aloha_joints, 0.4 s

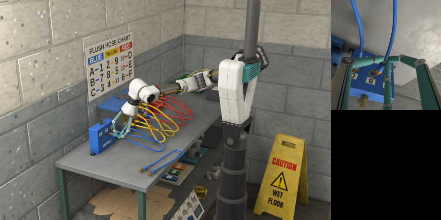R joints 58 20 -80 98 44 -78 -21, 622 63 94, 33 18 -93, -14 98 14, 4, tips 0 -10 198, 5 5 197, -1 7 194. Torso joints 498. Base. Camera -618 1538 1027, 50 -78 -38, -84 -55 1
[1.016, 0.346, -1.388, 1.710, 0.766, -1.358, -0.360, 0.02, 0.000, -0.010, 0.198, 0.005, 0.005, 0.197, -0.001, 0.007, 0.194, 0.498, 0.000, 0.000, 0.000]

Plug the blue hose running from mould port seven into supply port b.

[1.010, 0.334, -1.389, 1.676, 0.752, -1.338, -0.356, 0.17, 0.000, 0.017, 0.187, -0.023, -0.014, 0.181, 0.018, -0.010, 0.183, 0.498, 0.000, 0.000, 0.000]
